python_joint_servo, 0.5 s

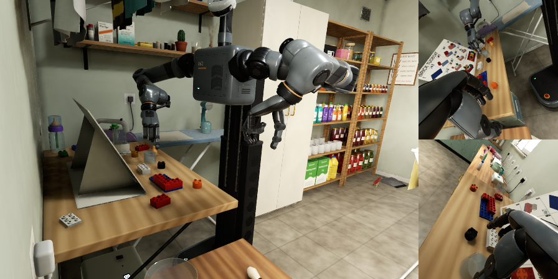R joints 43 68 -76 139 41 -44 25, 387 -40 91, 1 0 -100, 42 91 0, 69, tips 17 -11 122, 29 105 124, 6 44 75, -13 41 67. L joints -45 70 47 118 119 -87 -73, 315 458 195, 1 0 -100, -24 97 0, 43, tips 17 -17 124, 26 -76 125, 6 -76 125, -13 -41 67. Torso joints 780. Base. Camera 854 854 347, -64 -74 -23, -76 65 5
right.servo_j([0.755, 1.193, -1.320, 2.431, 0.710, -0.767, 0.431])
right.gripper.move(0.069)
right.move_thumb(0.017, -0.011, 0.122)
right.move_index(0.029, 0.105, 0.124)
right.move_middle(0.006, 0.044, 0.075)
right.move_ring(-0.013, 0.041, 0.067)
left.servo_j([-0.785, 1.227, 0.821, 2.052, 2.071, -1.517, -1.280])
left.gripper.move(0.043)
left.move_thumb(0.017, -0.017, 0.124)
left.move_index(0.026, -0.076, 0.125)
left.move_middle(0.006, -0.076, 0.125)
left.move_ring(-0.013, -0.041, 0.067)
torso.move(0.780)
base.move(0.000, 0.000, 0.000)

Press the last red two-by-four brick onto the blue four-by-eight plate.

right.servo_j([0.876, 1.466, -1.369, 2.437, 1.308, -0.582, -0.170])
right.gripper.move(0.038)
right.move_thumb(0.017, 0.011, 0.124)
right.move_index(0.027, 0.085, 0.125)
right.move_ring(-0.013, 0.041, 0.066)
left.move_thumb(0.016, -0.016, 0.124)
